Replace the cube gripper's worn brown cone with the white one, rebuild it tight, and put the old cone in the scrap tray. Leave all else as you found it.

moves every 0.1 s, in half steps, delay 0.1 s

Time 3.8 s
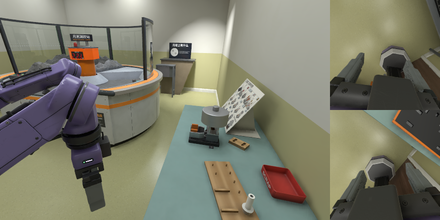C524 R460583315500600500550500413094e405570268 L404585406500600500550500413094e336563369

hold
R500498500 L500498500
R500490500e500492500 L500492500e500492500
R500482500e500480500 L500482500e500480500
R500470500e498468499 L500470500e500468500
R498460499e500460500 L498460499e500460500
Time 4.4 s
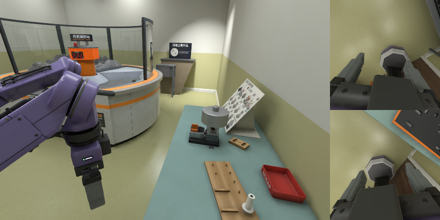C524 R460581315500600500550500413094e405569268 L404583406500600500550500413094e336562369

R500450500e503458502 L500452500e502456501
R500442500e509460508 L500444500e503454502
R500438500e509462511 L500438500e508454503
R500444500e506458509 L500442500e504452501
R500450500e502454504 L500448500e502452501
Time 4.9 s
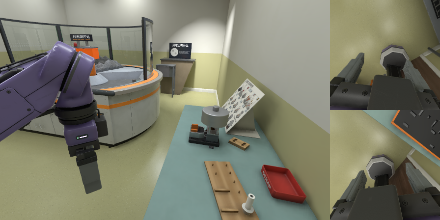C524 R460568315500600500550500413094e406560269 L404571406500600500550500413094e337552369

R500452500e502452501 L500450500e500452500
R500450500e500452500 L500450500e500450500
R500448500e500450500 L500448500e500450500
R500446500e500450500 L500448500e500450500
R500450500e500448500 L500450500e498448499
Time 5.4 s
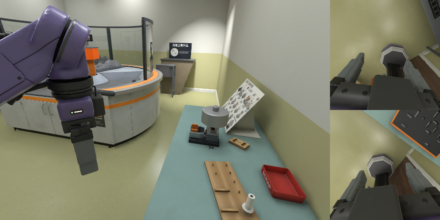C524 R460557315500600500550500413094e407549269 L404559406500600500550500413094e337541369

R500448500e500450500 L500450500e500450500
R500448500e500450500 L500448500e500450500
R500448500e500448500 L500448500e498448499
R500448500e500450500 L498448499e498448499
R500448500e500450500 L498448499e500450500
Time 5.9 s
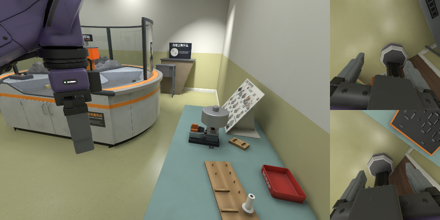C524 R460545315500600500550500413094e406537269 L404547406500600500550500413094e337529369

R500450500e501450498 L500450500e500450500
R500450500e500450500 L500450500e500450500
R500450500e500450500 L500452500e500450500
R500450500e500450500 L500450500e498450499
R500448500e500450500 L500448500e500450500
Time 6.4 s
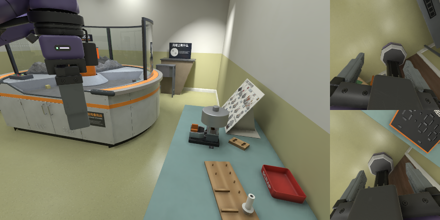C524 R460534315500600500550500413094e407526269 L404536406500600500550500413094e337518369

R500448500e500448500 L500448500e500448500
R500448500e500448500 L501448498e500448500
R500450500e500448500 L500450500e500448500
R500448500e500450500 L500448500e500450500
R500450500e498448499 L500450500e498448499
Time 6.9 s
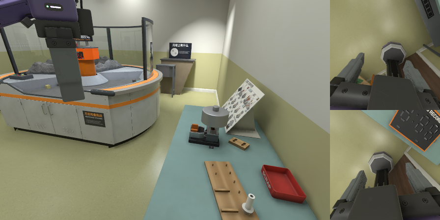C524 R460522315500600500550500413094e407514269 L404524406500600500550500413094e337506369

R500456500e493440493 L498456499e495446497
R500466500e491442489 L498466499e492450497
R501476498e492458490 L498476499e494464498
Re498480496 Le498484499
hold
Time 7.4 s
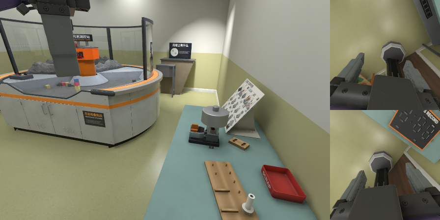C524 R460514315500600500550500413094e405502268 L403516406500600500550500413094e336495369

hold
R500498500
L500498500
hold
hold
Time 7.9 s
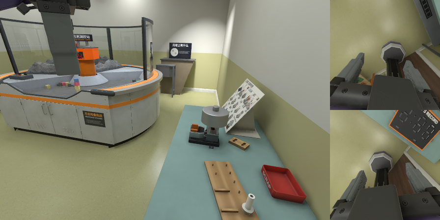C524 R460514315500600500550500413094e405502268 L404516406500600500550500413094e336494369

B502500502
B507500506
B514500511
B520500517
B525501522
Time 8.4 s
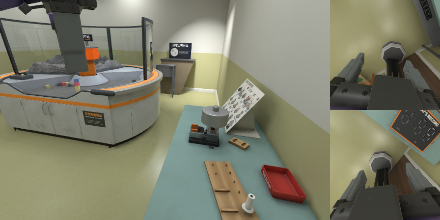C524 R462513319500600500552500414094e408502271 L404515410500600500552500414094e338494370

R503502507 B531501527
B537501529
L499500502 B542501533
L501502503 B547502539
B552502544
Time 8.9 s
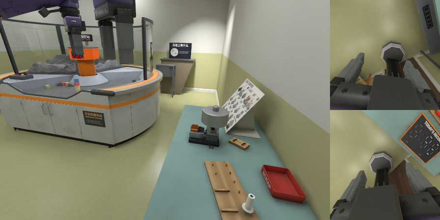C524 R474513346500600500561500421094e424502290 L406516429500600500561500421094e344494381

B556502546
B560503549
B563503553
B566503554
L499500502 B569504556
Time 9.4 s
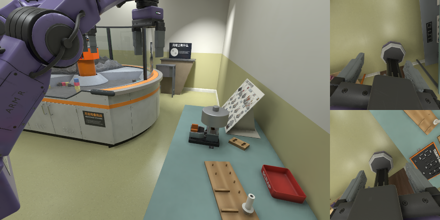C524 R486514392500600500575500433094e447502326 L404516460500600500575500433094e351494401

B571504559
B572504559
B573504559
B574504561
B574504561
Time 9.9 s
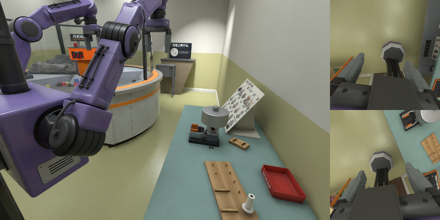C524 R489514455500600500589500454094e468502386 L392516501500600500589500454094e356494433

L497500501 B574504561
B573504559
B571504558
B568504557
R497498498 B566504554
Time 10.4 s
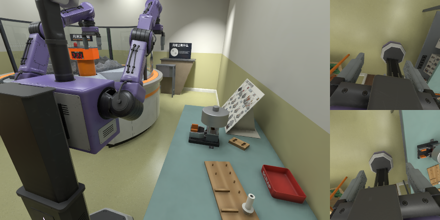C524 R480514507500600500596500473094e473502429 L376516532500600500596500473094e354494455

B563504551
B560503548
B556503544
B552503542
B547503538
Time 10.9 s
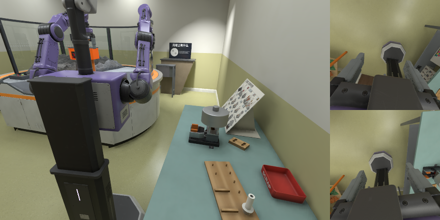C524 R462514551500600500600500492094e470502476 L355516557500600500600500492094e348494477

R499498494 B542502533
L501498496 B536502528
B531502524
B526501518
R503496495 L502498497 B520501512
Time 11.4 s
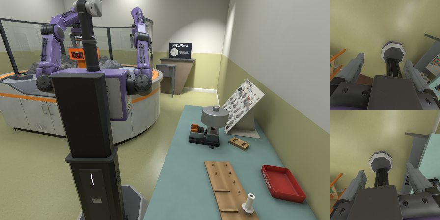C524 R446514577500600500600500504094e463502505 L339516569500600500600500504094e341494491

B513501509
B507501506
B502501501
B500501497
B501501492
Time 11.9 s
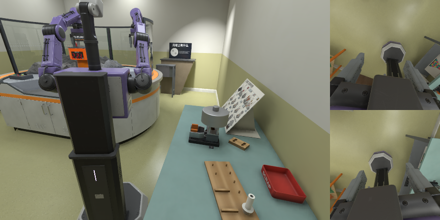C524 R444514582500600500600500505094e461501512 L337516573500600500600500505094e340494496

B502501485
B503501478
L504502505 B504501471
B505501465
R504500498 B506501459
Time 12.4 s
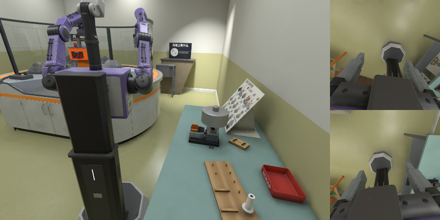C524 R455514581500600500600500497094e467501509 L348516581500600500600500496094e345494504

B506501454
B507501449
B508500444
L503498499 B509500438
B509500433
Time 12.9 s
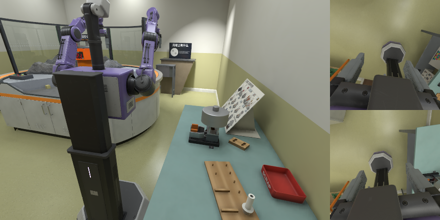C524 R477514574500600500598500480094e475501503 L372516592500600500598500480094e354494515

R503500499 B510500429
B510500425
B511500421
R501500498 B512500418
B512500415
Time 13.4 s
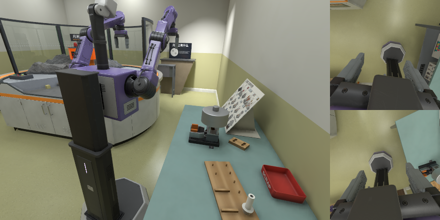C524 R509514557500600500590500455094e488501489 L412516602500600500590500455094e374495532

L502500501 B512500412
B512500411
R501498496 B513500409
B513500408
B513500407
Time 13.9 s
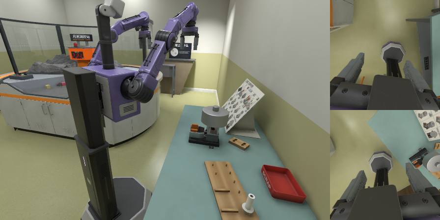C524 R539514526500600500572500430094e498501468 L460516599500600500572500430094e403495544

B513500406
B513500407
B513500407
B513500409
B513500410
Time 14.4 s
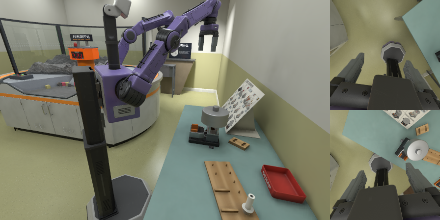C524 R559514487500600500546500411094e502501445 L507516581500600500546500411094e435495547

B512500412
B512500415
B512500419
B511500421
R499500502 B510500424
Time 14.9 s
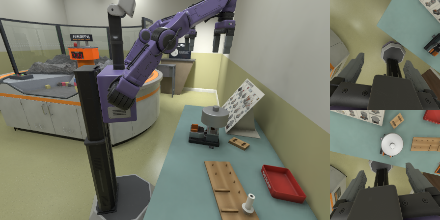C524 R565514447500600500518500402094e498501423 L543516552500600500518500402094e465495540

B510500430
B510500435
B509500440
R501500503 L499500502 B509500445
B508500450
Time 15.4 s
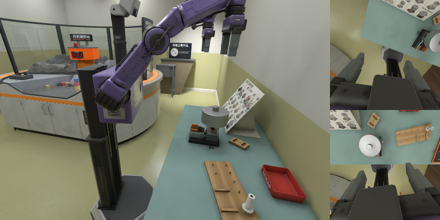C524 R561514415500600500494500400094e490501407 L565516522500600500494500400094e486495529

L498500503 B507501455
B505501462
R499498502 B505501469
B504501475
B503501481
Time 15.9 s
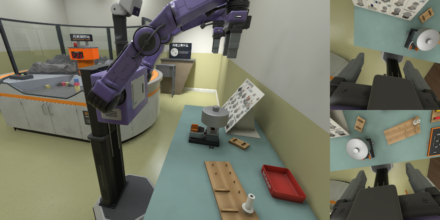C524 R556514396500600500480500402094e484501398 L574516502500600500480500402094e498494519

L501500503 B502501487
R499500502
hold
hold
R501498503
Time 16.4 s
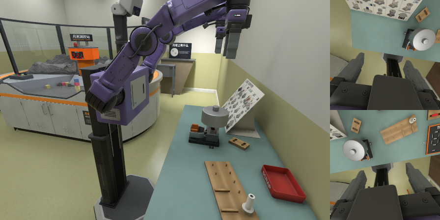C524 R554514392500600500477500403094e482501396 L575516497500600500477500403094e501494516

hold
hold
hold
hold
B500500500
R499502497
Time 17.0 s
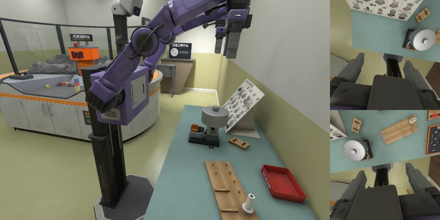C524 R554514393500600500477500403094e482502396 L575516498500600500477500403094e501494516

R498510489501502503500
R496524473503504507500
R492542454502506511500e491498467
R487562436502506516500e486496452
R481582424502504518500e479496438
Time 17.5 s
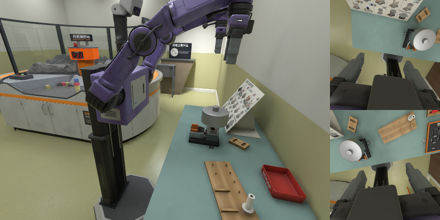C524 R553519387495600501475500403094e481501393 L575516498500600500477500403094e501495516

R474598420502502518500e473496429
R467612420502496518500e468500423
R462622424499492516500e462504417
R458628430e455508412
R455626441496498502500e448514409
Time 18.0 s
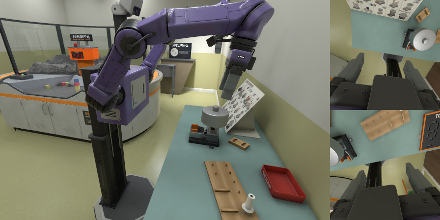C524 R547543370481598502476497403094e475501377 L576516498500600500477500403094e501494516

R457622452494502494500e442520410
R464614468495504487500e442524415
R471602485498502482500e443528423
R478586500500500478500e448530434
R484568509500496478500e456530447
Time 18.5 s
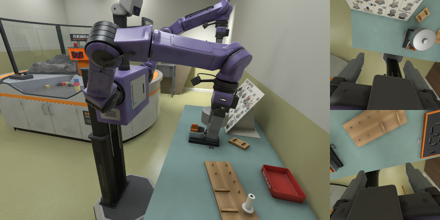C524 R538572361490599500475497403094e460507354 L575516498500600500477500403094e501494516

R489550512501496481500e465524459
R494534513502496487500e476518472
R496518509501498491500
hold
hold
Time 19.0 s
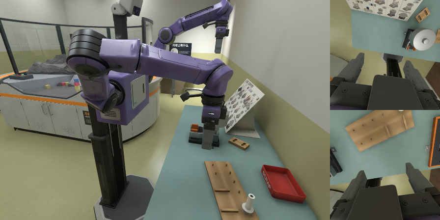C524 R536579364500600500477500403094e455511348 L575516498500600500477500403094e501494516

R500500500
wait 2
L499502497
L501516484501498503500
L505542453501496506500e509510489
L506580412503492507500e517514485
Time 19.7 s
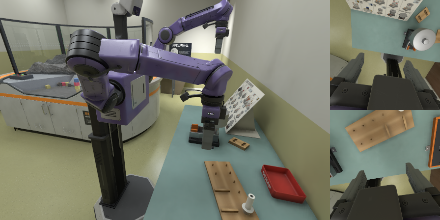C524 R536579364500600500477500403094e455511348 L575517497500600500477500403094e501494516

L501612373504492508500e521518480
L485636343506494506500e522520471
L467646326504498501500e523520470
L448642323501502496500e522522471
L435624336496506492500e520520475
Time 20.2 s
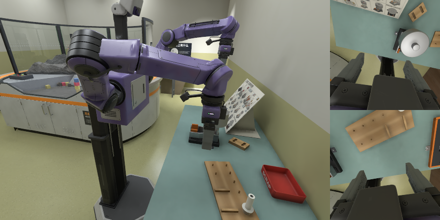C524 R536579364500600500477500403094e455511348 L574542469495600504482503402094e506498510

L431598359493508493500e515516481
L442568396493508493500e512512486
L462538438493506496500e506506494
L482516473
hold
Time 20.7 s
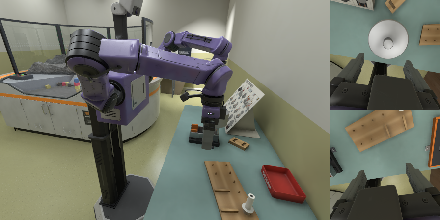C524 R536579363500600500477500403094e455511348 L561563440500600502478501403094e509502505

hold
hold
hold
L523526498498500499462
L543552497
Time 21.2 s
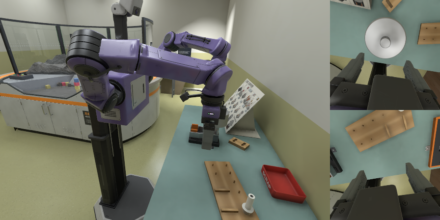C524 R536579364500600500477500403094e455511348 L560563439500600500477500403094e509502505

L543572497
L526572498
L507570500
L499564502
L497544501
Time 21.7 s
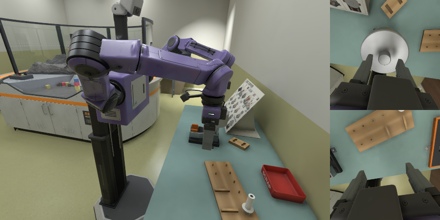C524 R537579364500600500477500403094e455511348 L567577439500600500477500403056e514507503

hold
hold
hold
hold
hold
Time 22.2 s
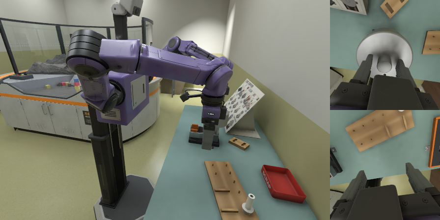C524 R536579364500600500477500403094e455511348 L566583439500600500477500403056e515509503

hold
L500500500500500500460
L500500500500500500460
L500500500500500500462
hold
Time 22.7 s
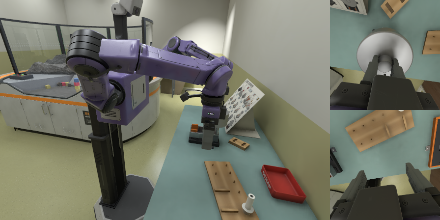C524 R536579364500600500477500403094e455511348 L566583439500600500477500403032e515509503

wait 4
L500490500
L500480500e501500506
L500458500
L498438499
L498418499
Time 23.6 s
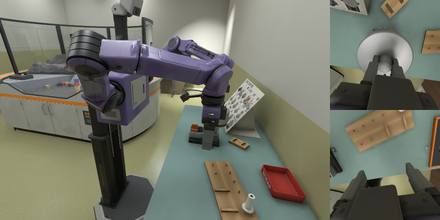C524 R536579364500600500477500403094e455511348 L566579439500600500477500403031e515508503

R502500508500504500460 L498412506
R518502541500524500460 L497430544
R540504580500550500460 L494458585e481466574
R553504611500566500476 L491492617e484466600
R558502621500572500500 L491512629e482474606
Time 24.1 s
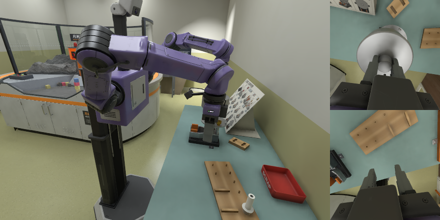C524 R542580374500600500453500411031e462506357 L565564450501600499477500403031e510501514

R557504623500574500500 L490532626e482484601
R556506617501574498500 L488544615e484494595
R556506614501574498500 L488562603e491504585
R557504616501574498500 L490576594e495512576
R558504618501574498500 L492586591e500520568
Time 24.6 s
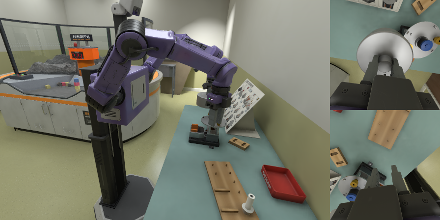C524 R554581398499600499416499446031e475502376 L564574474501600499477500403031e507500532

R559506619501574498500 L492590587e502524562
R558506618501574498500 L490590583e504526558
R554506609501570498500 L490590580
R536504575501548498500 L490592580
L490586575
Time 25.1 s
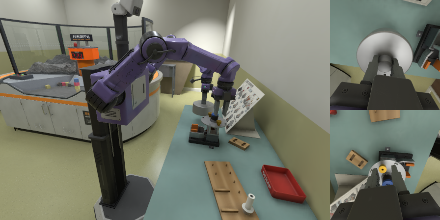C524 R567582424499600500400499500031e488507399 L563595493500600499477499403031e508505546

R504500508 L493558550
L494524523
R499498497501500498500 L498502503
hold
hold
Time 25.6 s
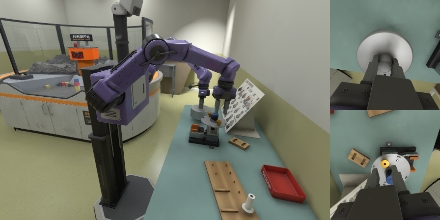C524 R568583427500600500400500506031e490509403 L562605502500600500477500403031e508509552

R499520502 L500518500500502500500e511512502
R497542501 L500538500
R497560501 L498546499
R500562500 L498536499
R500544500 L498520499
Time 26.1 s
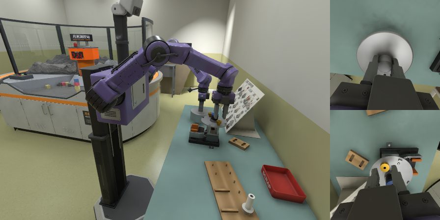C524 R568590427500600500400500505031e491510404 L562612502500600500476500403031e511511552

hold
hold
hold
hold
R500500500500500500469 L499502502500500500525
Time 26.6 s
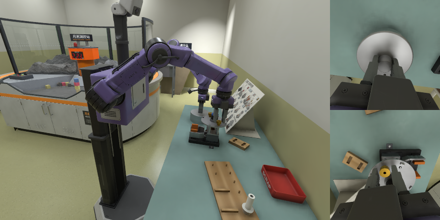C524 R568594427500600500400500505031e492512404 L562613502500600500476500403031e512512551

hold
hold
hold
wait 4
L500492500
L500462500
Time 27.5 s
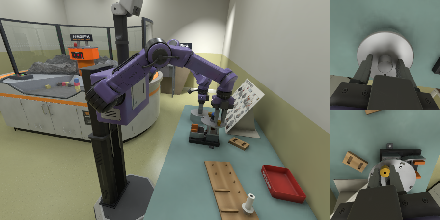C524 R568594427500600500400500505024e492512404 L562613502500600500476500403056e512512551

L504428501
L525408502e476482508
L549404506e489490498
L568404510e503494488
L568410510502500501500e509494480
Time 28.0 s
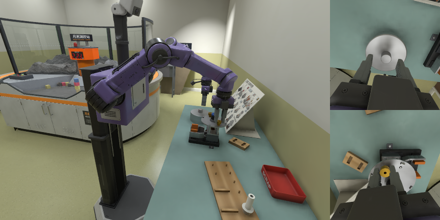C524 R568594427500600500400500505024e492512404 L567597503500600500476500403056e508509552

L547438505
hold
L504492501
hold
hold
R498500499500452500500e505506479
